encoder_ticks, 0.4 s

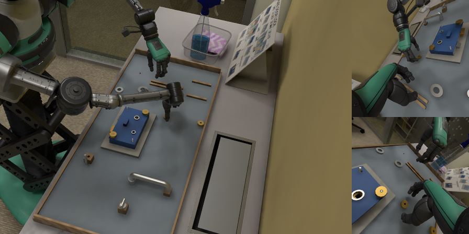R joints 74 -4 -75 37 99 -69 -75, 538 108 801, 0 0 -100, -27 96 0, 55, tips 15 12 124, 24 82 125, 6 82 125, -10 40 66, -21 39 59. L joints 40 82 -50 122 72 -43 6, 439 252 860, -1 -1 -100, -82 57 0, 30, tips 15 -24 124, 24 -69 126, 7 -70 125, -10 -40 66, -21 -39 60. Torso joints 245. Base. Camera 766 -883 1838, -13 68 -72, 96 27 8
2893,2008,1194,2473,3178,1268,1192,55,15,12,124,24,82,125,6,82,125,-10,40,66,-21,39,59,2507,2978,1478,3442,2866,1555,2117,30,15,-24,124,24,-69,126,7,-70,125,-10,-40,66,-21,-39,60,245,0,0,2048

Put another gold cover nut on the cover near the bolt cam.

2914,2044,1198,2555,3167,1259,1246,55,15,12,124,24,82,125,6,82,125,-10,40,66,-21,39,59,2541,3005,1485,3469,2894,1541,2123,30,15,-24,124,24,-69,126,7,-70,125,-10,-41,66,-21,-39,60,228,0,0,2048
